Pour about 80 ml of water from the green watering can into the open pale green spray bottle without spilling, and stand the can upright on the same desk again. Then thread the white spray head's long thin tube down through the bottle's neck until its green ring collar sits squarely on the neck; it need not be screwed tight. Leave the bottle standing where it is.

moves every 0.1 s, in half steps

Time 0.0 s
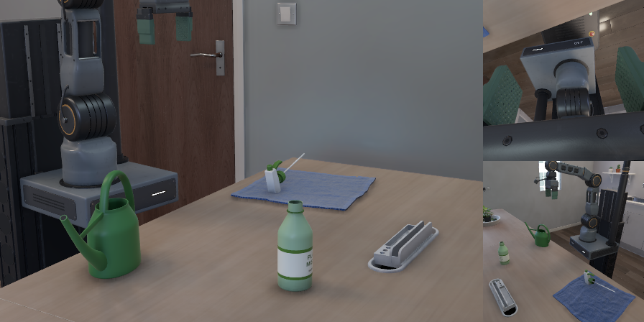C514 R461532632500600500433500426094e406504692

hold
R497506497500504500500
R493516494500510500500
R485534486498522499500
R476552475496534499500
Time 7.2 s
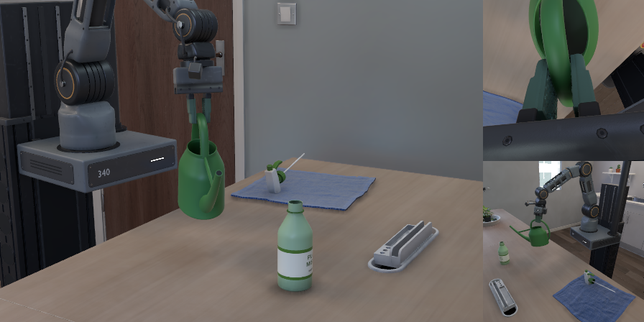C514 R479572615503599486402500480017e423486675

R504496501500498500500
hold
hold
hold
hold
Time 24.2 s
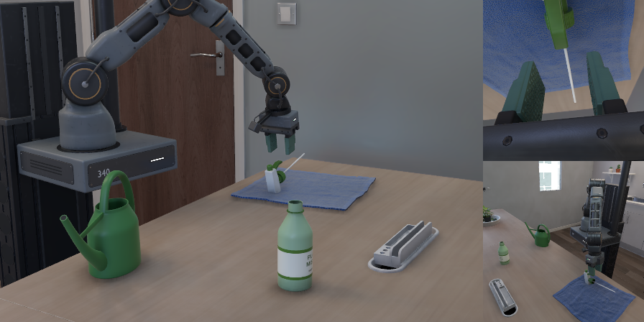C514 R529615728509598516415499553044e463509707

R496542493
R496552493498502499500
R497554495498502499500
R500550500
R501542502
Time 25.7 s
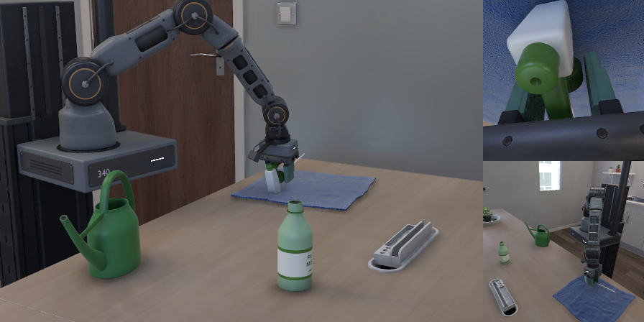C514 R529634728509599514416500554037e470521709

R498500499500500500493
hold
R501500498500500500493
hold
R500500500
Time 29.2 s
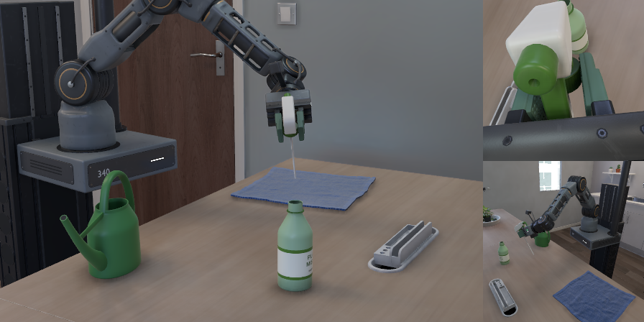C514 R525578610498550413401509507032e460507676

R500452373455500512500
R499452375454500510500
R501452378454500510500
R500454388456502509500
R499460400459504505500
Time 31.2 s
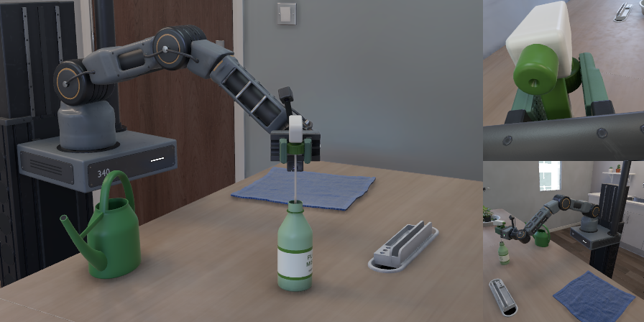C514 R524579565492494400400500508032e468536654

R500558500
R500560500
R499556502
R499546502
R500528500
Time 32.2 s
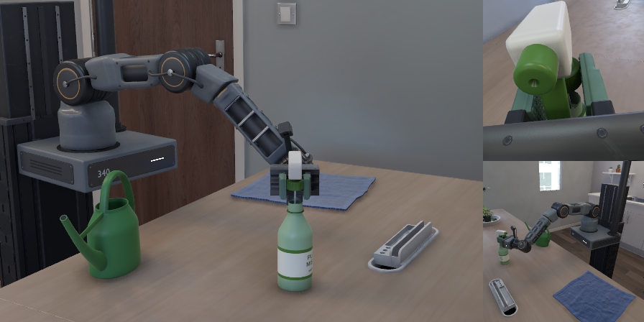C514 R524594565492494400400500508032e470549652

R502502499
R502506499
R501510498
R500514500
R500516500
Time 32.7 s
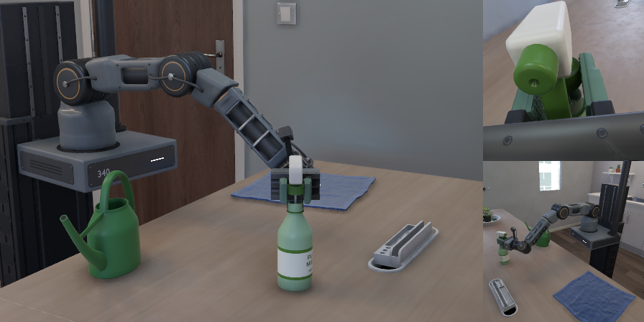C514 R524597565492494400400499508032e470551652

R500514500
R500508500
R500506500
R500504500
hold
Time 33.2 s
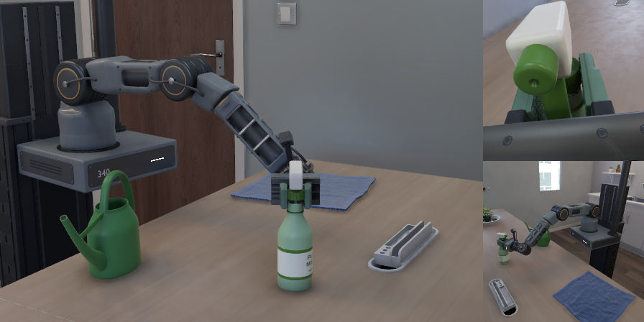C514 R525599565492494400400500508032e471553652

hold
R500504500
R500506500
R500508500
R500510500
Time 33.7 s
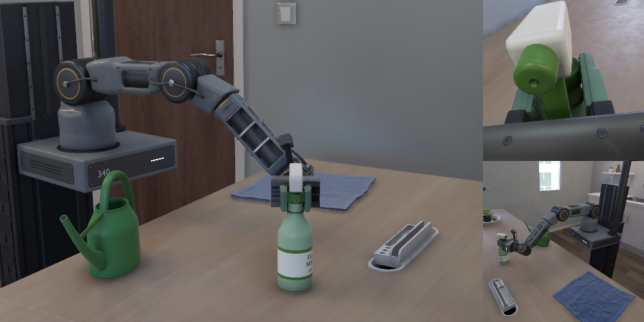C514 R525600565492494400400500508032e471554652

R500512500
R500510500
R500506500
R500504500
R500504500
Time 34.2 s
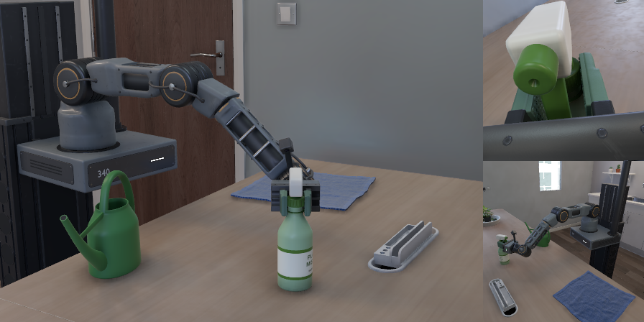C514 R525602565492494400400500508032e471557652

hold
R500502500
hold
R500500500500500500512
hold
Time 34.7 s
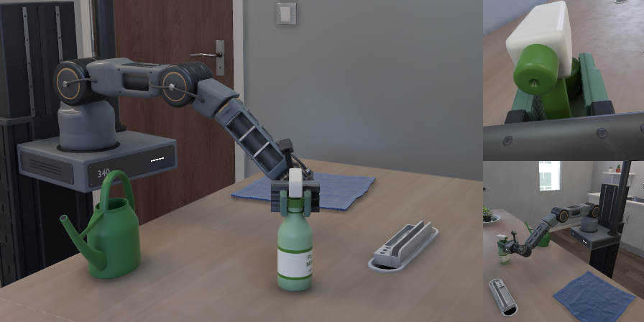C514 R524603565492494400400499508032e471557652

hold
R500500500
hold
hold
hold
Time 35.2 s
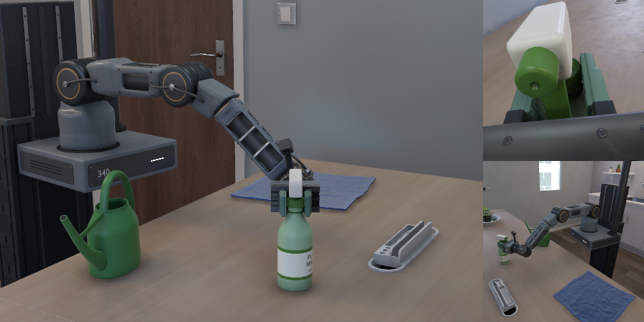C514 R524603565492494400400499508038e471557652

hold
hold
hold
hold
R499500502
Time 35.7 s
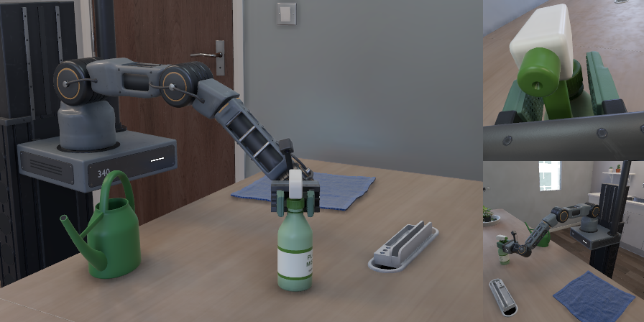C514 R524603565492494400400499508044e471557652

R500500506
R501500513
R501500519
R502500523
R502500530
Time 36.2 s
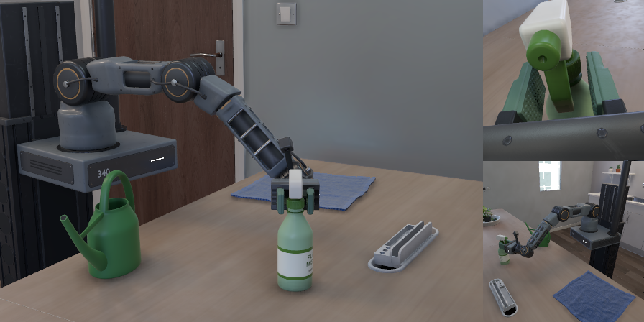C514 R525603570492494400400499508044e472555654

R502502536
R501504542
R501508548
R503508551
R503508551
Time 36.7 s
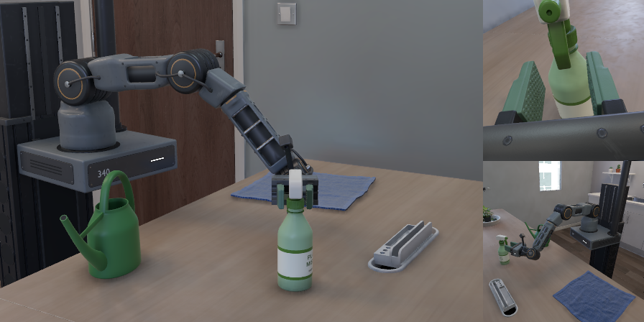C514 R526604581492494400400499508044e474550659

R501508548
R502506538
R502504523
R499502510
hold
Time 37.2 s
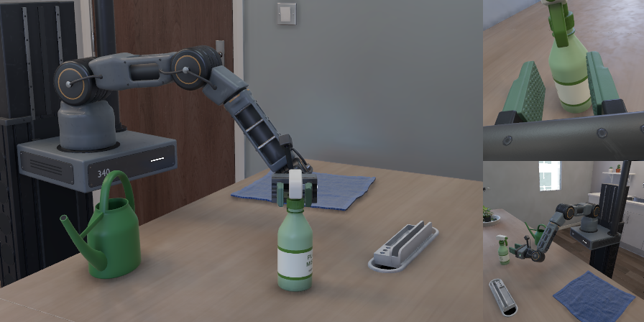C514 R526606590492494401400499508044e476549664

hold
hold
hold
hold
hold
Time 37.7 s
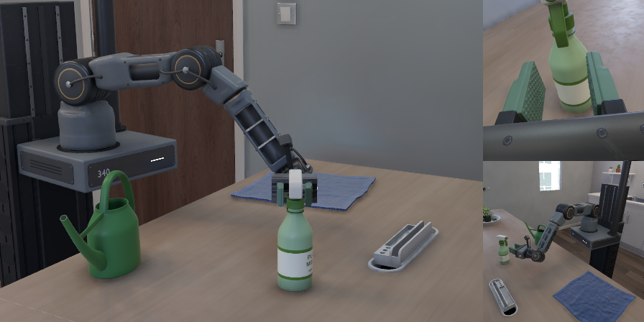C514 R526606590492494401400499508044e476549664

hold
hold
hold
hold
hold
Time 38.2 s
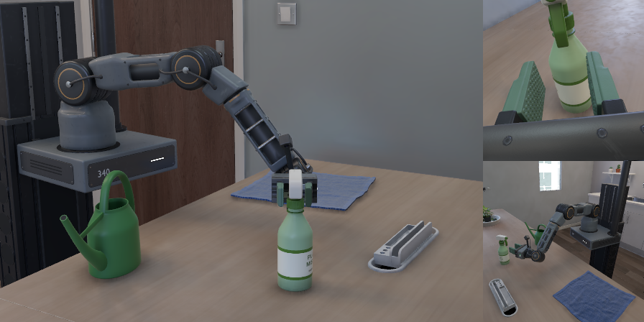C514 R526606590492494401400499508044e476549664

hold
hold
hold
hold
hold
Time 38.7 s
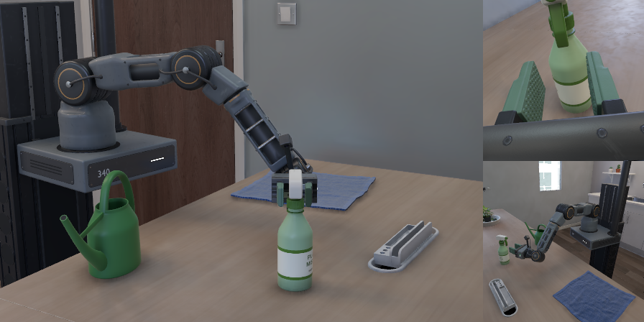C514 R526606590492494401400499508044e476549664

done
